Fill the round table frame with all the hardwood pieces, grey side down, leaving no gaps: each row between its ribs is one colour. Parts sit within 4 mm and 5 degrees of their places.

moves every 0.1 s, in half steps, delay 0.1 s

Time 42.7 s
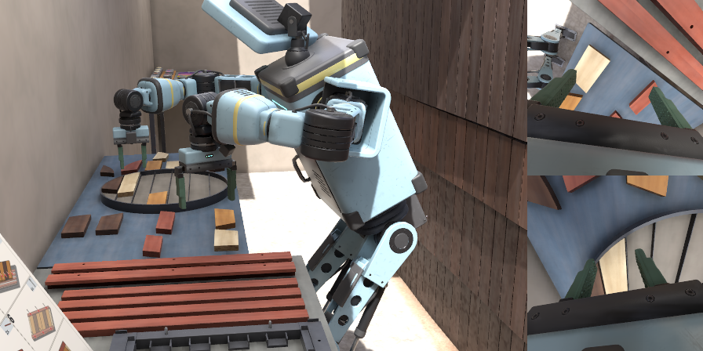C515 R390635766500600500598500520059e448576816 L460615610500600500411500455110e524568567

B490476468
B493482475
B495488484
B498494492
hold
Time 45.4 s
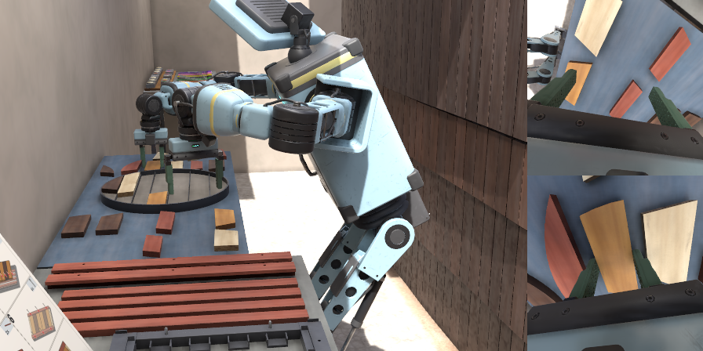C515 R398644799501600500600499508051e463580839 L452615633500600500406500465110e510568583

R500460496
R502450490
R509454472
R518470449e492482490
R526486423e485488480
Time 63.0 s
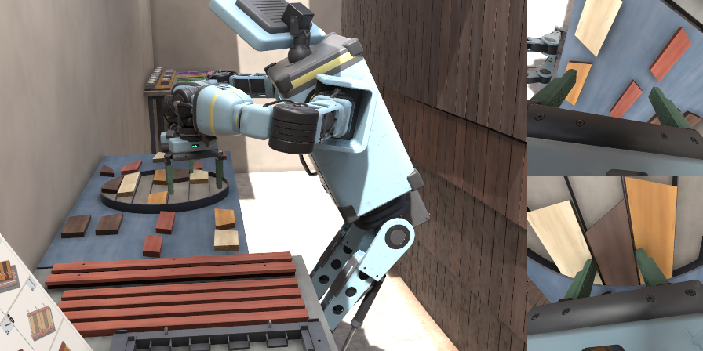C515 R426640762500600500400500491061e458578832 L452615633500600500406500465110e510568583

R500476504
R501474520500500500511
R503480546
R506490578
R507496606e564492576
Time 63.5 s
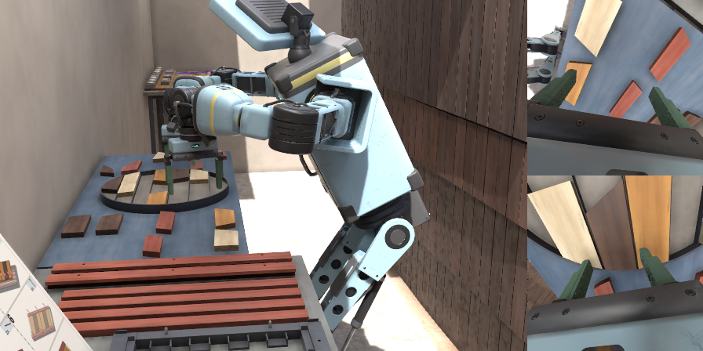C515 R426634769500600501400500491072e460576836 L452615633500600500406500465110e510568583

R508498626500502500500e579492582
R508498632e586494577
R510500634500502500500e590498569
R510500638500502500500
R510504636
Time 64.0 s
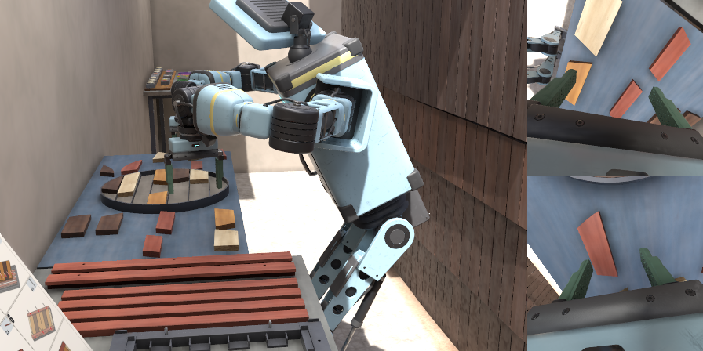C515 R428634803500600500400500493072e481575856 L452615633500600500406500465110e511568583

R508508636500502500500
R508516628
R506526614
R505526590502502500500
R504520560
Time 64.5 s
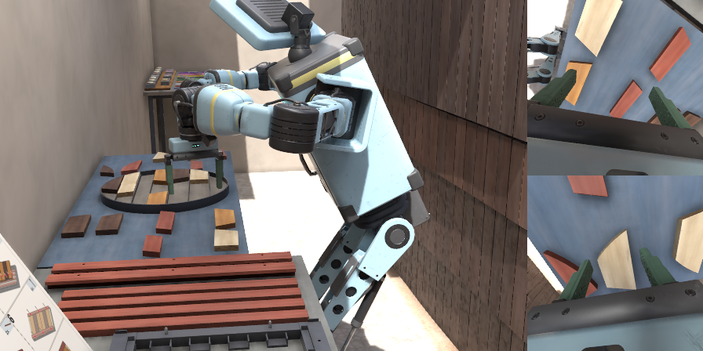C515 R430638837500600500400500494072e501576866 L452615633500600500406500465110e510568583

R501512532
R500506512
hold
hold
R500510498
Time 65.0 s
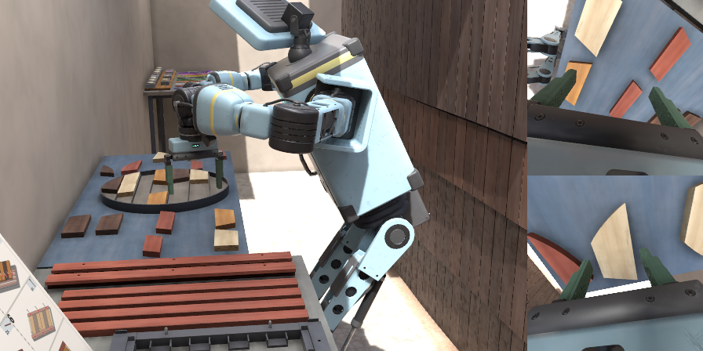C515 R431640844500600501400500495072e504576867 L452615633500600500406500465110e510568583

R500520498
R500520500
R500514500
hold
hold
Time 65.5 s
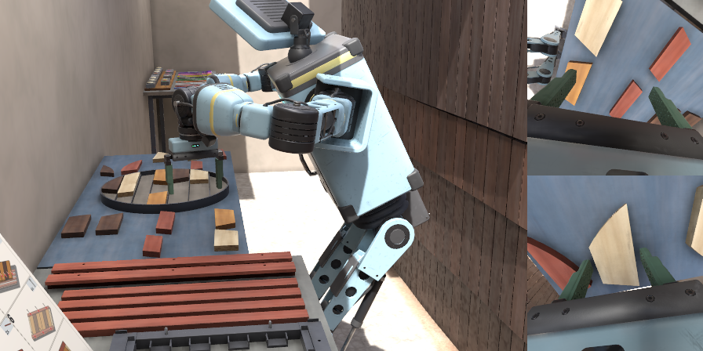C515 R431644843500600501400500495072e503577867 L452615633500600500406500465110e510568583

R500500500500500500477
hold
hold
hold
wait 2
R500490500
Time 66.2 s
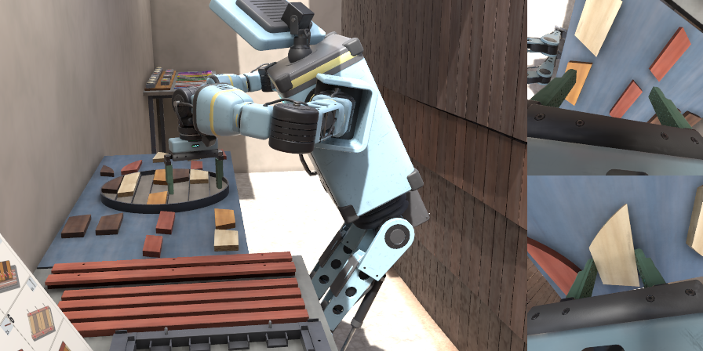C515 R431644843500600501400500495057e503577867 L452615633500600500406500465110e510568583

R500478498
R500460496
R502452490
R505456468
R508470440
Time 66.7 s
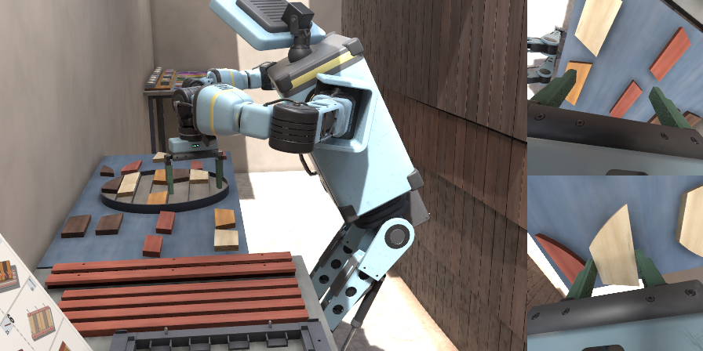C515 R431636842500600501400500495057e504576867 L452615633500600500406500465110e510568583

R509486408e470496491
R512496384e460494487
R514500369500498500500e443496478
R514500366e431500470
R514500366e423500460
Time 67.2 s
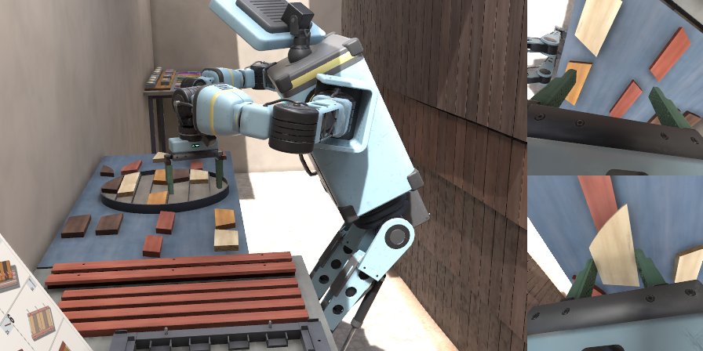C515 R434633813500600501400500494057e495574864 L452615633499600500406499465110e510568583

R516500367e418502453
R514500366498498500500e414500443
R516502363e410502431
R514498366e411500421
R514500368e413502405
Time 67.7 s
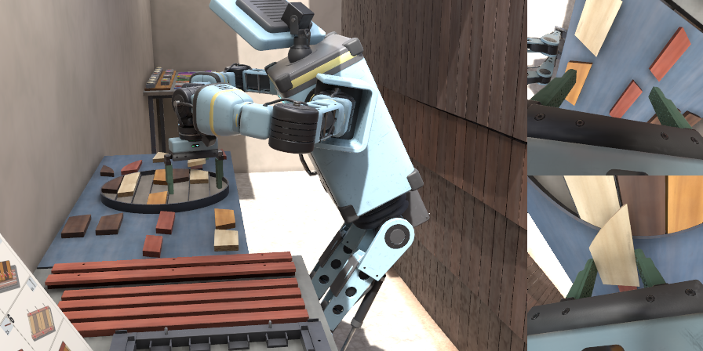C515 R438633780500600501400500493057e472575849 L452615633500600500406500465110e510568583

R514500366e419502396
R512498364500498500500e426502388
R514500364e436502382
R514500364e446502376
R514502366e458504373
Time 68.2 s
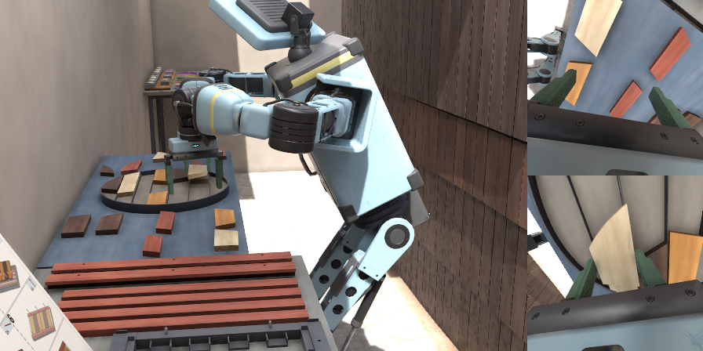C515 R443633740500600501400501492057e451575819 L452615633500600500406500465110e510568583

R514506368498498500500e472506373
R510506378e484504382
R509510396
R506512428
R503506456
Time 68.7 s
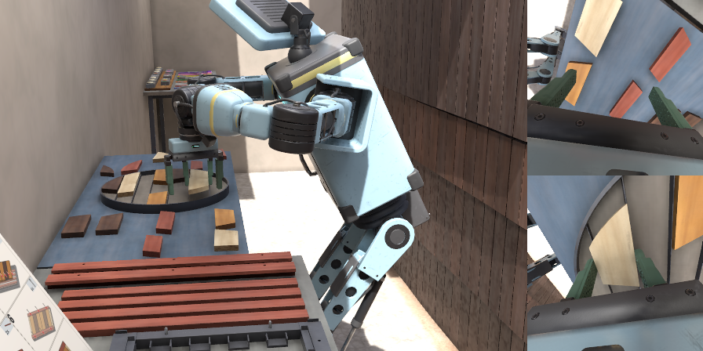C515 R446635708501600500400501491057e445577787 L452615633500600500406500465110e510568583

R501502480
hold
hold
hold
R500506502
R500514502500498502500
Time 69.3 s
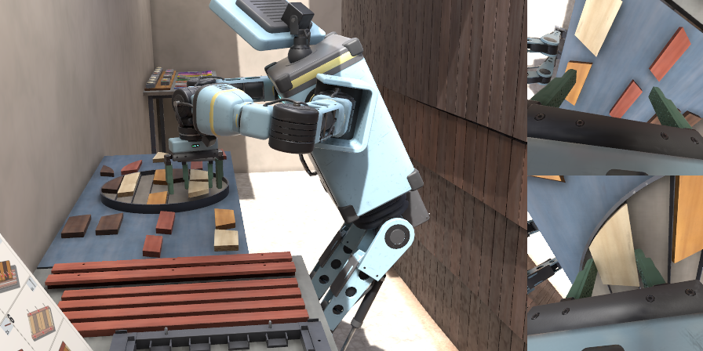C515 R447635704501600500400501491057e445577781 L452615633500600500406500465110e510568583

R498518502
R498518500
R500516496
R502516494
R500512496
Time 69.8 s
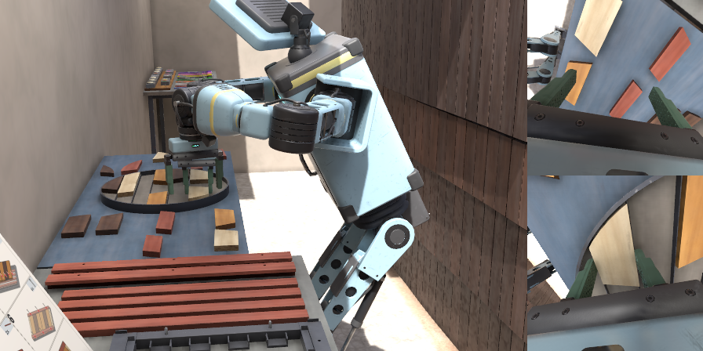C515 R447640704500600500400500491057e445580781 L452615633500600500406500465110e510568583

hold
R500504500
hold
hold
R500504500500500500510 L502500498500490500461
R500502500500500500507 L504500496500476500500
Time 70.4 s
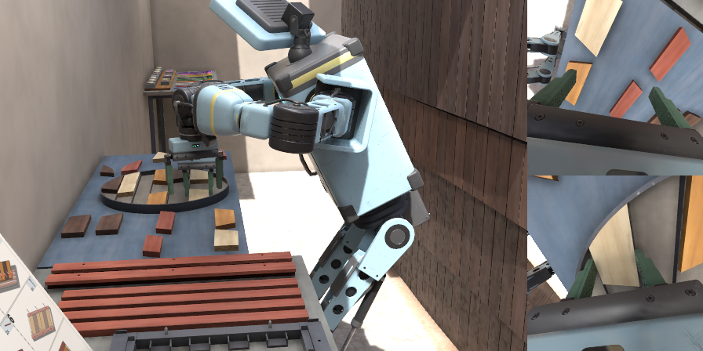C515 R447641703500600500400500491057e445581780 L452615633500600500406500465110e510568583

R500490500 L510500494500456500500
R500472500 L516500492500438500500
R500446504e498464504 L520500489500422500500
R500426512500502502506 L520500487500410500500
R497414534 L520498487500406500500
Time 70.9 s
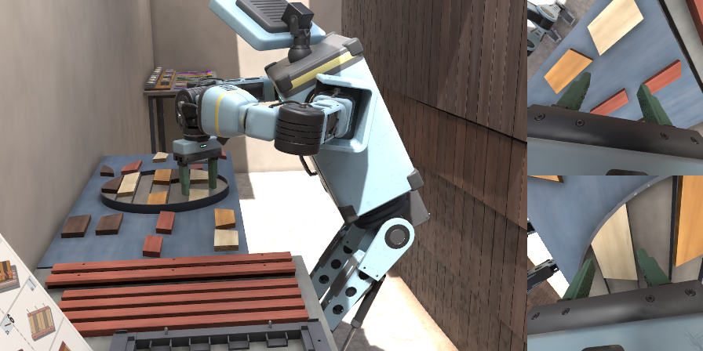C515 R447635703500600500400500491064e445577781 L456615631500600500432500427071e514569582

R494418560500504500500 L522500485500404500500
R491434592500508498500 L522500487500404500500
R490458616502510498500e514478612 L522500487500404500500e524498491
R488480630502510498500e524488625 L522500487500404500500e524496491
R488494632500510500500 L522500487500404500500
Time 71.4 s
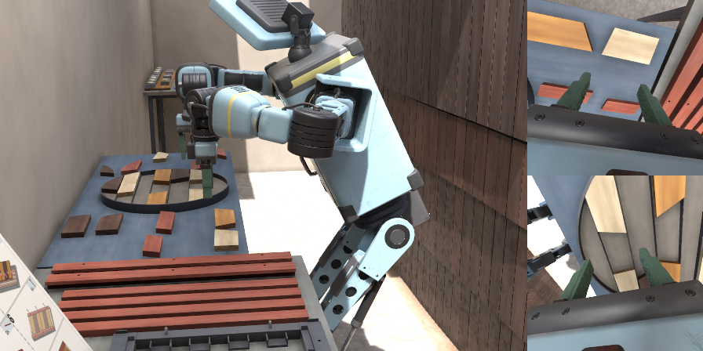C515 R445617723500600500400500496070e446568800 L461615628500600500514500401071e521569580

R488500634500512500500 L522504487500404500500
R486500634502512500500 L522512487500406500500
R486500634502510498500 L522530485500406500500
R488500634500510498500e577504610 L520550485500406500500
R488500632500512500500e583500597 L520564489500414500500
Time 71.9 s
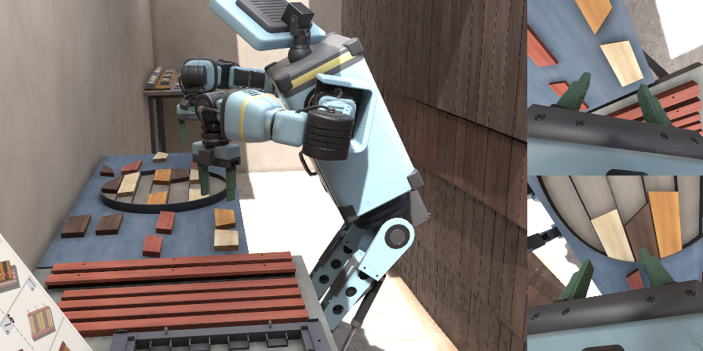C515 R441616759500600500400500506070e459570834 L467618624499600499586500448071e529571579

R486500631500512500500 L518568491500426500500
R488502620502510500500 L512554492500448500500
R489500604502508500500 L508534496500468500500
R492500572 L504514498500484500500
R495500542500504500500
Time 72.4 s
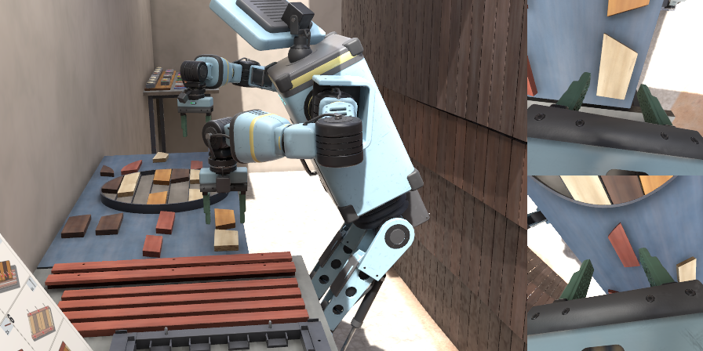C515 R437616792500600500401500516070e481571856 L471633622500600499600500505071e534574578

R497500518
R498500506 L498500500
hold
hold
L500516502502502502500
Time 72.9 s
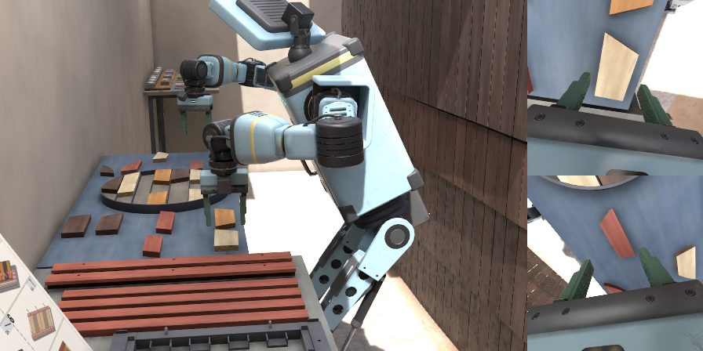C515 R436616798500600500402500518070e484572858 L471633622500600499600500507071e534574578

L500532502
L500540502
L498540502
L500528500
L500516500
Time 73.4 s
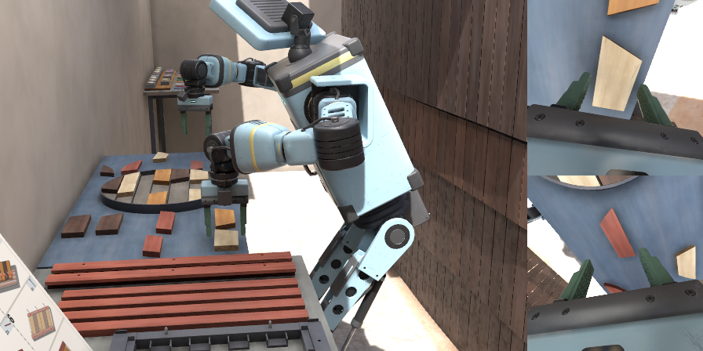C515 R436616798500600500402500518070e484572858 L471641622499600500600501506071e533575578

hold
L500502500
hold
L500500500500500500478
hold
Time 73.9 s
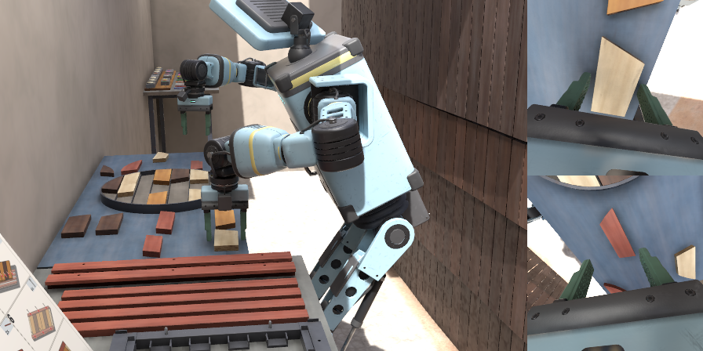C515 R436616798500600500402500518070e484572858 L471643622499600500600501506071e533576578

hold
hold
hold
hold
L500500500500500500490
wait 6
L500490500
L500478500
L498460502500502500500
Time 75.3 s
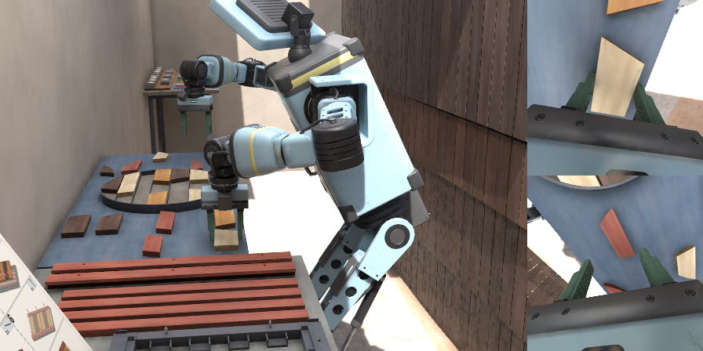C515 R436616798500600500402500518070e484572858 L471643622499600500600501506056e533576578

L498450508500508500500
L493458528500524500500
L488472552500542500500
L480486579500566500500e420484513
L475496599500584500500
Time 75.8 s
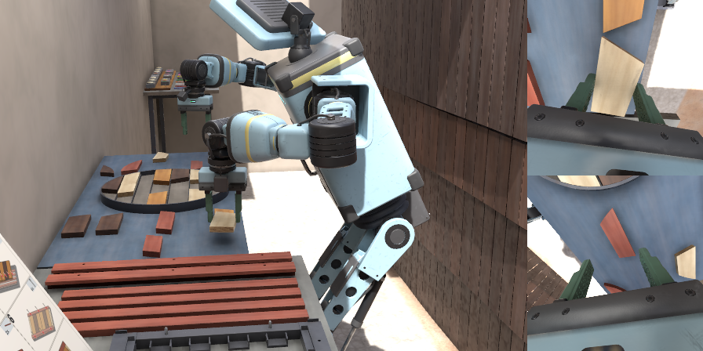C515 R437616798500600500402500518070e484572858 L470633626499600500600501493056e528574579

L473498609500592500500
L476500615500596500500
L474500615500598500500
L474500613500596500500e386490570
L474500613502596500500e394490579
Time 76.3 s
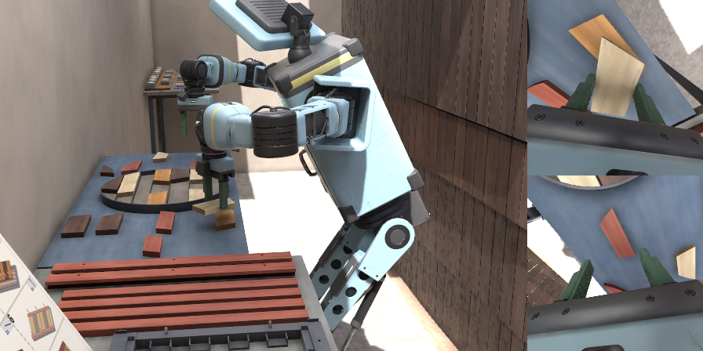C515 R436616798500600500402500517070e484572858 L462632657499600500556500417056e498571589

L472500613502596500500e403494585
L474502615500598500500e409498593
L474498613500598502500e421498597
L474498615502598502500e431500602
L474500615500598500500e439502606
